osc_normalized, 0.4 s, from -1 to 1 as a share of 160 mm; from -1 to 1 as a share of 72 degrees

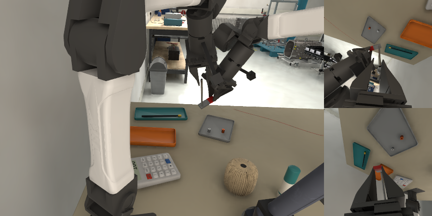R 406 -38 132, 20 41 -89, -85 -39 -37, 19. L 329 37 219, 47 -29 -84, 22 95 -21, 22. Camera -204 250 425, 87 -16 -47, -16 -99 3

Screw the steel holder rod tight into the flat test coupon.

[0.000, 0.000, 0.000, 0.000, 0.000, 0.000, 0.77, -0.004, -0.002, 0.003, -0.338, 0.205, 0.598, 0.42]
